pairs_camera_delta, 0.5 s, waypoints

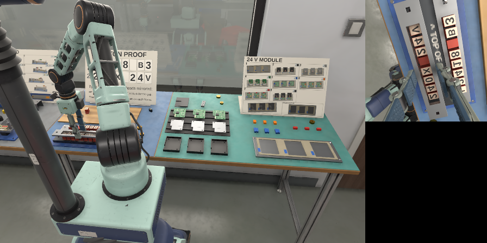R -465 42 1122, 2 81 59, 10 -59 80, 41. Base. Camera 746, -2 -81 -59

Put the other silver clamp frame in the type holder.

position x=-1 y=+6 z=+5 rotation rx=+0.0 ry=+0.4 rz=+0.8 grip=-10 | base forward=+0 left=+0 turn_left=+0.0
